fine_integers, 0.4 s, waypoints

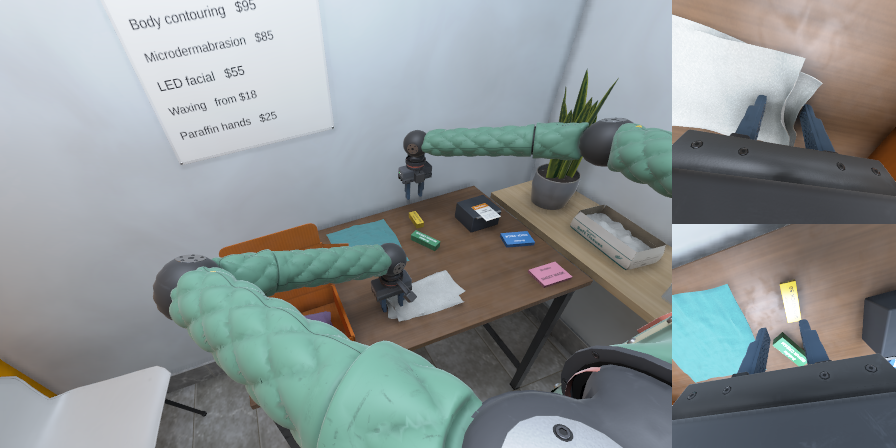R 943 -222 140, 0 0 -100, -14 -99 0, 39. L 626 54 13, 0 -3 -100, 9 100 -3, 45. Base. Camera 100 354 856, 74 -22 -64, -38 -92 -12
94341,-22241,14010,-31310,2146,61,3900,62614,5445,1287,-1398,-31369,416,4497,0,0,0

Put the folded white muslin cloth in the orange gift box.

94345,-22250,14026,-31304,2146,60,3900,62745,5410,2435,-1392,-31404,73,2691,0,3,2
